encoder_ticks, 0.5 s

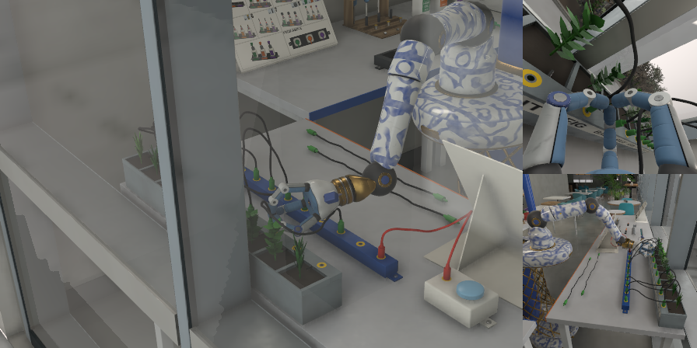R joints -23 72 -1 76 49 -58 37, 791 128 120, 94 -30 -14, -20 -85 49, 7, tips 0 -10 129, 10 6 132, -11 6 132. Torso joints 576. Base. Camera 1644 1355 1013, -50 -73 -47, -81 59 -5
1783,2863,2031,2915,2605,1388,2470,7,0,-10,129,10,6,132,-11,6,132,576,0,0,2048

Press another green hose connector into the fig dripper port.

1782,2864,2031,2914,2606,1390,2468,36,0,-26,133,23,13,132,-22,13,133,577,0,0,2048
